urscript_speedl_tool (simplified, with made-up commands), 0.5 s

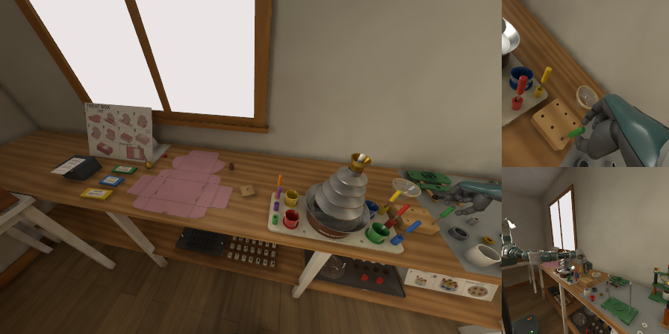R 665 464 328, -1 100 0, -6 0 100, 11, tips 15 28 124, 15 65 126, 7 43 74, -10 40 66, -22 39 59. Base. Camera 606, 0 66 75, 100 0 0

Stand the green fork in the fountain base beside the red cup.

speedl(in_tool([0.001, 0.000, 0.014, 0.00, 0.00, 0.00]), a=5)
rq_move(255)
set_thumb([0.000, 0.013, 0.000])
set_index([0.003, -0.018, 0.000])
set_middle([0.000, 0.000, 0.000])
set_ring([0.000, 0.000, 0.000])
set_little([0.000, 0.000, 0.000])
set_base([0.000, 0.000, 0.000])
